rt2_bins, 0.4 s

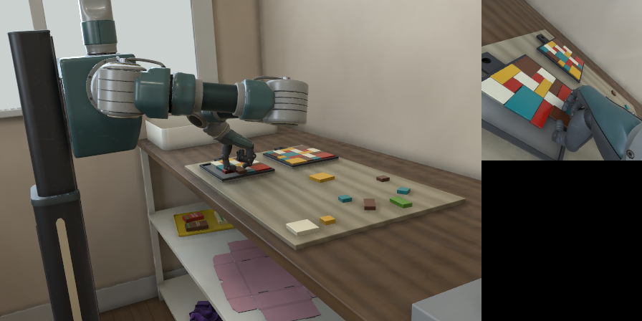R 411 85 31, 2 2 -100, 100 2 2, 11, tips 18 29 107, 18 64 108, 6 45 62, -10 43 56, -22 42 51. Base. Camera -97 -1101 400, 38 89 -25, 91 -41 -7

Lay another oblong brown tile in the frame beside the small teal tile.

0 130 128 125 128 128 128 255 128 128 128 128 128 128 128 128 128 128 128 128 128 128 128 128 128 128
